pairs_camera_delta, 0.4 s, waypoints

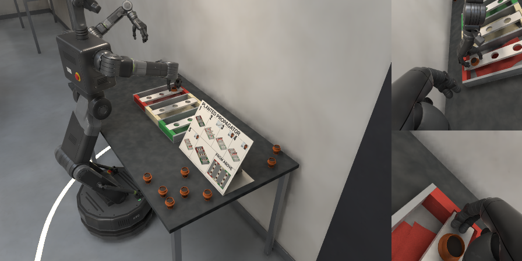R -150 -291 2257, 0 81 59, 74 -40 55, 53, tips 15 13 124, 24 80 126, 7 81 125, -10 40 66, -21 39 59. L -385 -628 2267, -1 81 58, -81 -35 47, 72, tips 15 -3 124, 24 -90 126, 6 -90 125, -10 -40 66, -21 -39 60. Base. Camera 1157, 1 -81 -59

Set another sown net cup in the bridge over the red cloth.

R: position x=+0 y=-53 z=-40 grip=+1 thumb thumb_x=+0 thumb_y=+1 thumb_z=+0 index index_x=+0 index_y=+0 index_z=+0 middle middle_x=+0 middle_y=+0 middle_z=+0 ring ring_x=+0 ring_y=+0 ring_z=+0 little little_x=+0 little_y=+0 little_z=+0 | L: position x=+0 y=+0 z=+0 rotation rx=+0.0 ry=+0.0 rz=+0.1 grip=-1 thumb thumb_x=+0 thumb_y=+0 thumb_z=+0 index index_x=+0 index_y=-1 index_z=+0 middle middle_x=+0 middle_y=-1 middle_z=+0 ring ring_x=+0 ring_y=+0 ring_z=+0 little little_x=+0 little_y=+0 little_z=+0 | base forward=+0 left=+0 turn_left=+0.0
